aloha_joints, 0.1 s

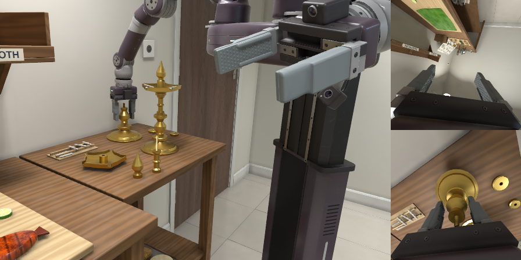R joints 53 62 57 26 1 34 -163, 334 -544 90, 1 0 -100, -94 -33 -1, 58. L joints 84 21 48 119 -73 -74 -1, 293 428 376, 94 13 -31, -18 98 -13, 94. Torso joints 925. Base. Camera 447 713 403, -31 -91 -28, -95 30 5
[1.464, 0.373, 0.843, 2.079, -1.282, -1.298, -0.022, 1.00, 0.918, 1.079, 0.997, 0.454, 0.013, 0.601, -2.841, 0.61, 0.925, 0.000, 0.000, 0.000]

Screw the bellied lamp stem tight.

[1.464, 0.373, 0.843, 2.079, -1.282, -1.298, -0.022, 1.00, 0.920, 1.077, 0.999, 0.456, 0.012, 0.600, -2.842, 0.42, 0.925, 0.000, 0.000, 0.000]
